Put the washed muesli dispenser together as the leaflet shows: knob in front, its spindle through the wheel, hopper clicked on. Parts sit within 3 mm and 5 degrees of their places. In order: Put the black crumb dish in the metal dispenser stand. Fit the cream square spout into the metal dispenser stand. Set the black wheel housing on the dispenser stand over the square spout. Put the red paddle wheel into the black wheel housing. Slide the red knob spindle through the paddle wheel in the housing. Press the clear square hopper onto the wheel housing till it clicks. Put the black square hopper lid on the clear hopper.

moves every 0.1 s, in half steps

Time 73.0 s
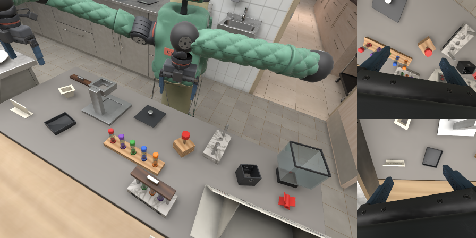C544 R365601417500600500598500479110e329568536 L512608391500600500598500479110e636569406

R503496503 L503498503
B496499500
B486495500
B473489500
B461484500
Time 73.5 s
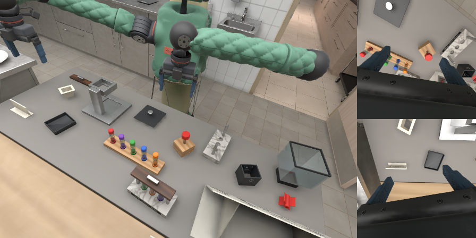C544 R364602424500600500598500479110e328568543 L511608399500600501598500479110e635568412

B451480500
B443477500
B442477501
R504500495 B442477500
L504502493 B446479500
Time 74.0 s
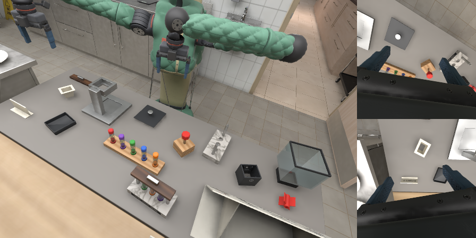C544 R359601455500600500598500479110e323568571 L506607430500600500598500479110e630569441

B455482500
B466486500
R503498497 B479492500
hold
hold
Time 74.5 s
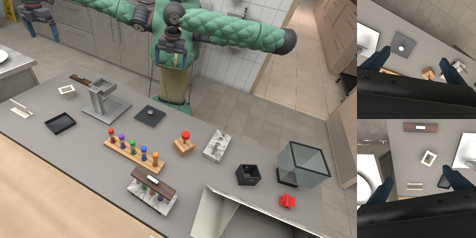C544 R357601467500600500598500479110e321567586 L504608442500600500598500479110e628569457

hold
hold
hold
R508504494501510502500 L502496507
R516516473503520505500
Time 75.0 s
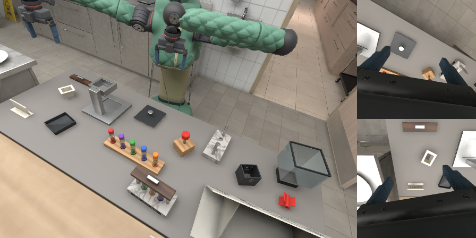C544 R358602466499600501597501475110e321567586 L503607443500600500598500479110e628569457

R523528457504530507500
R527532451504536509500
R527532451504538509500e527462429 L502496501
R526532453504538509500
R526532453503538511500
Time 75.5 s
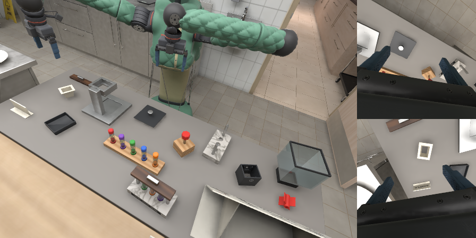C544 R364612453493600506584510446110e326559572 L504608442500600500598500479110e628569457

R526532453503538511500e522500417
R525534449501538513500e523506415
R525534451501538513500e528498418
R527532451501536513500e536484419
R528532452501538513500e540484418
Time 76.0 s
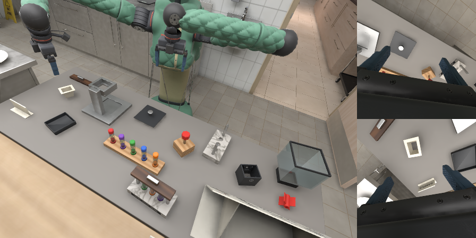C544 R370621440485598512559519422110e332557554 L504608442500600500598500479110e628569457

R527530451499538512500e542488419
R527532451498538514500e545492417
R525532451498536514500e540504418
R527534451498536514500e535524416 L501498502
R527534451496536515500e537526417
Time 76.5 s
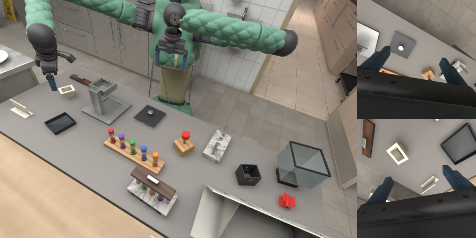C544 R376630427478596518527524407110e341556536 L504608442500600500598500479110e628569457

R526532453496536515500
R527530451496536515500
R527532451496536515500
R527532450495534517500
R525532451495534517500
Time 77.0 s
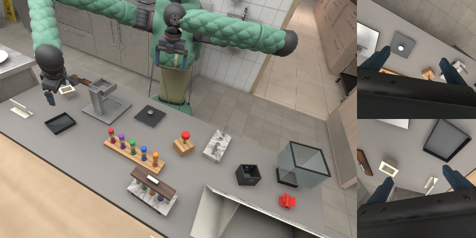C544 R382640414471593523493522403110e352558519 L504608442500600500598500479110e628569457

R527532451495534517500
R526532453493536517500
R527532451493536519500
R525532451493534519500e572526423
R525532451492532521500
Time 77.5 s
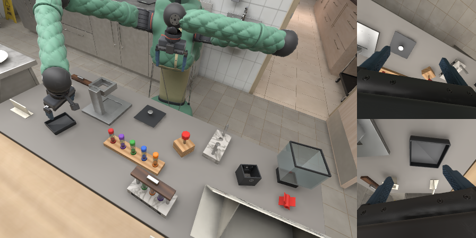C544 R388649401465589528461513409110e366561502 L504608442500600500598500479110e628569457

R524532453490532520500
R523530457491530518500
R519524464494526515500
R514518473495520511500
R509512482495514509500
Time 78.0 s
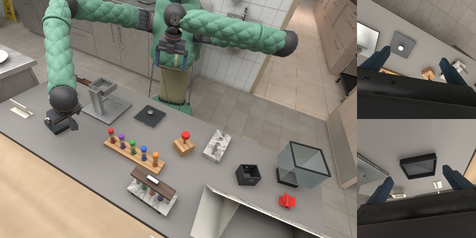C544 R393656391460586532439502420110e379567490 L504608442500600500598500479110e628569457

R504504493496506505500
hold
R499496502
hold
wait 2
R499494504
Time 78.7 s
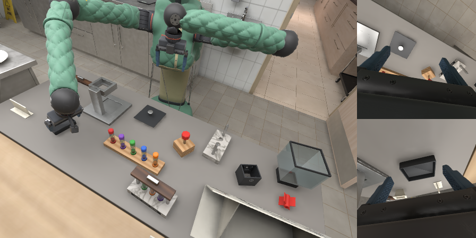C544 R393657390459585532438500421110e381567489 L504608442500600500598500479110e628569457

R498494506
hold
R499496504
hold
hold
R490518505
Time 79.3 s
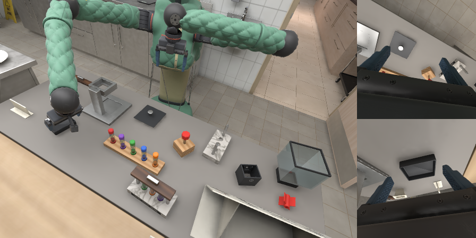C544 R393656390459585532438500421110e381567489 L504608442500600500598500479110e628569457

R479536508e490548491
R475546514e479562494
R477540516
R483534516
R485526515498502499500
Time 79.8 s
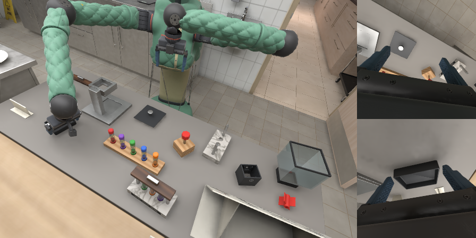C544 R388667393459586532438500421110e375574490 L504608442500600500598500479110e628568457

R493514508
R496504505
hold
hold
R499496502500500500482
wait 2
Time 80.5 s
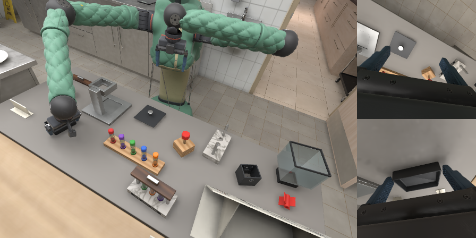C544 R387668394460586532438500422109e374576491 L504608442500600500598500479110e628568457

hold
hold
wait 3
R500468508501496498500
R501438519499490496500
R501414540498480491500
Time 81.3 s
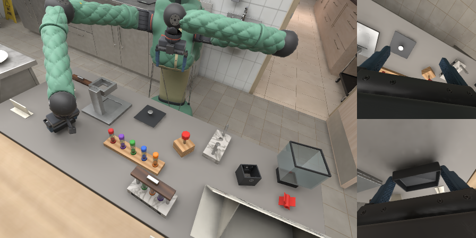C544 R387663395460586530440500420099e372572494 L504608442500600500598500479110e628568457

R499412560499470489500
R500418573499466487500
R502430580500464485500e442462573
R502448586499462487500
R504458593497460489500
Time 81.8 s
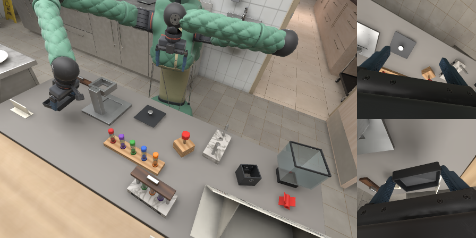C544 R388644413462591517467504406099e355559514 L504608442500600500598500479110e628568457

R507470600499460489500
R508476602498460491500e440496585
R507484606498460493500
R508492609498460493500
R511498607497462495500
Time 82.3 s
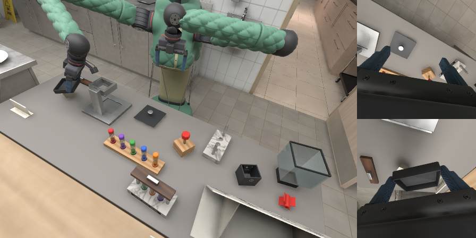C544 R389640439465594501503502400099e338558540 L504608442500600500598500479110e628569457

R516504604497460497500
R520506595496460499500e451554569
R527510587496460499500
R535514573496460501500
R544514556495460503500
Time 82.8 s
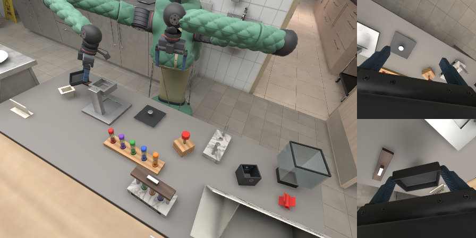C544 R395642462469594484538497408099e326569560 L504608442500600500598500479110e628569457

R554518543496460505500
R563520527494462505500e505502483
R573524507494462505500e517492457
R586528491494460507500e526488432
R595532475493460508500e539484407
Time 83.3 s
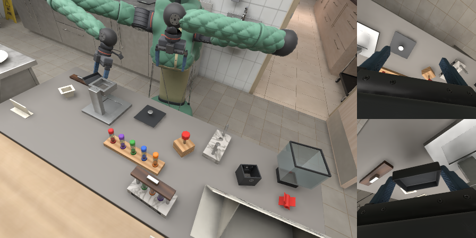C544 R411649467472591470568496426099e328568555 L504608442500600500598500479110e628569457

R601534467491462510500e549482394
R595532461493466510500
R585530458493468508500
R556526452494476507500
R532524447494482505500
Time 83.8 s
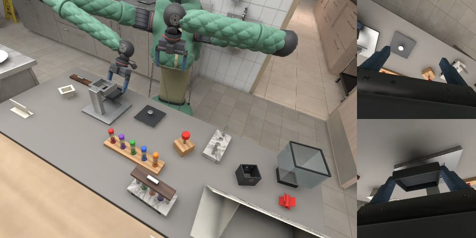C544 R433658456476587457586499449099e340566531 L504608442500600500598500479110e628569457

R506520443497488503500e522512461
R489518443498494501500e514512473
R481514451498498501500
R483510464
R489504480
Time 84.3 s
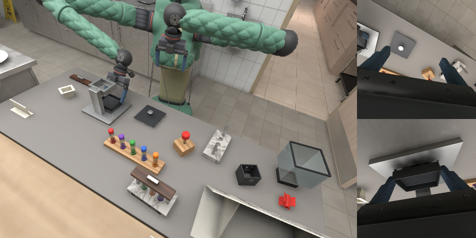C544 R431663443476586454589500454099e343568526 L504608442500600500598500479110e628569457

hold
hold
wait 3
R502496501
hold
hold
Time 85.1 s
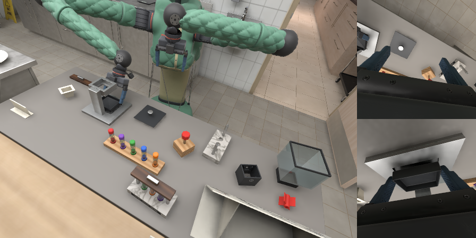C544 R431663442476586454589500454099e343568525 L504608442500600500598500479110e628569457

hold
R502498501
R502500501
R502504499
R502506501
R501506502
R501506502
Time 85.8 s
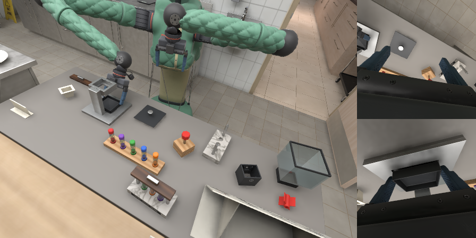C544 R431664441476586454589500454099e343569525 L504608442500600500598500479110e628569457

R499506502
R500506500
hold
R501500502
hold
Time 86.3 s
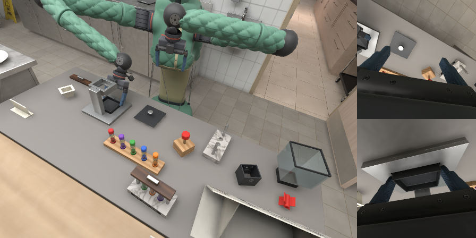C544 R431666441476586454589500454099e343570524 L504608442500600500598500479110e628569457

hold
hold
R502496501500500500510
hold
hold
hold
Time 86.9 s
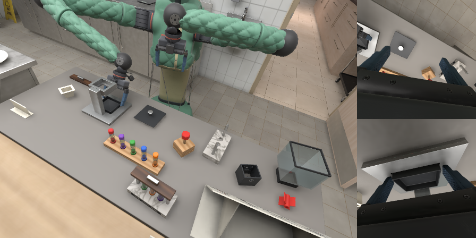C544 R431666441477586454589500454109e343570524 L504608442500600500598500479110e628569457

R504486509
R509464519
R514446529e504474509
R518438532e505468512
R516444532
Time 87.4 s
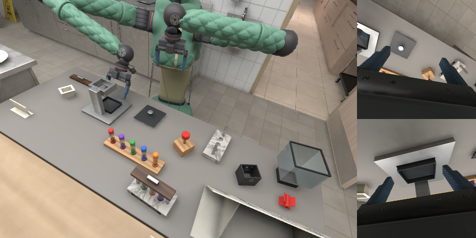C544 R434656447477586454589500454109e343565527 L504608442500600500598500479110e628569457

R512456524
R508472515
hold
R501494502
hold
hold
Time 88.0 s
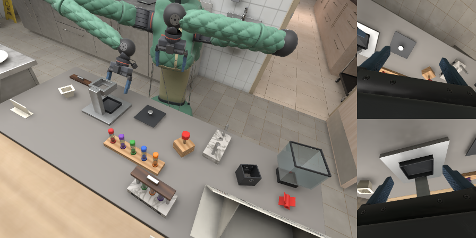C544 R435651449477586454589500454109e343562529 L504608442500600500598500479110e628569457

R483496514503504497460
R461496526506508493460
R434496541510512488460e445526574
R417496549513514485500e437532594
R404496551518516482460e435538608
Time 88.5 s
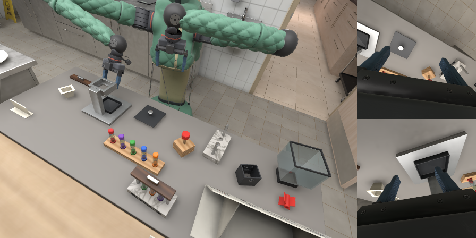C544 R423651456480590461585497448069e333566544 L504608442500600500598500479110e628569457

R399498548520516483460e442544608
R394496534520518483460e453544599
R398496521519518485460e468540576
R398494500520518487476e479532550
R401494482520518487500e488522528
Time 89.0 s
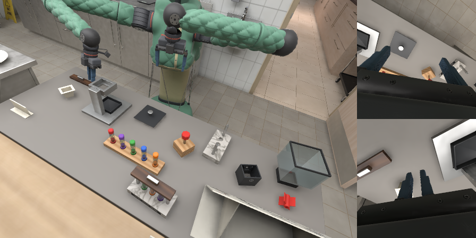C544 R397651463490597480576494435011e321577569 L504608442500600500598500479110e628569457

R405492468518516489500e496512507
R406492465518516489500e499506496
R412490466517516490500
R423490470515514492500
R445492476512510495500
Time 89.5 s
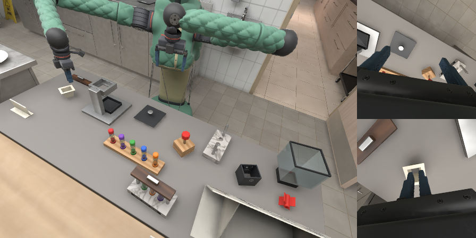C544 R373649455499600496565498424012e320579571 L504608442500600500598500479110e628569457

R461494483509508498500
R482494491
hold
hold
hold
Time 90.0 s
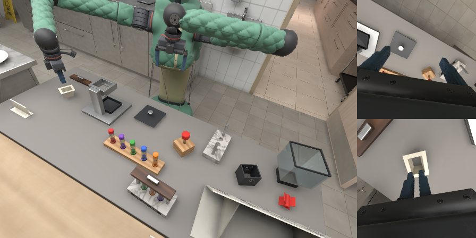C544 R368649453500600500563500422012e321579570 L504608442500600500598500479110e628569457

hold
hold
R504518501
R503540503e503506482
R503550503
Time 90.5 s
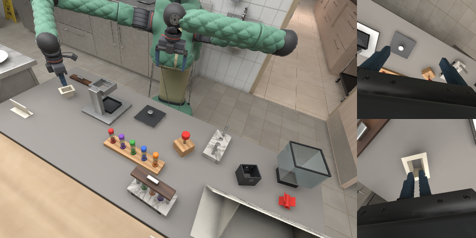C544 R368655453499600500563500422012e321580569 L504608442500600500598500479110e628569457

R504542501
R503536503
R501530502
R501518502
hold
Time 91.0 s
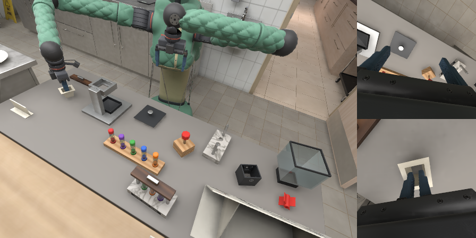C544 R368663453500600500563500422012e320582568 L504608442500600500598500479110e628569457

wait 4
R502494501
hold
hold
hold
R503496503500500500510
hold
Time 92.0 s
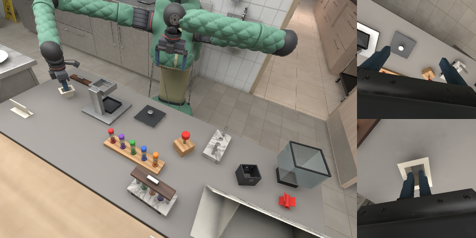C544 R368663453500600500563500422012e320582568 L504608442500600500598500479110e628569457

hold
hold
hold
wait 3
R509468498500504500500
R516438494500510500500e509476484
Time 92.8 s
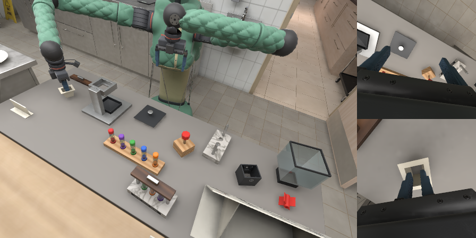C544 R368661453500600500562500421018e321582568 L504608442500600500598500479110e628569457

R534418489500522500500e514464475
R550412485500532500500e519458464
R557412483500536500500e523456457
R559414482500538500500e525454455
R559418482500540500500e528454454
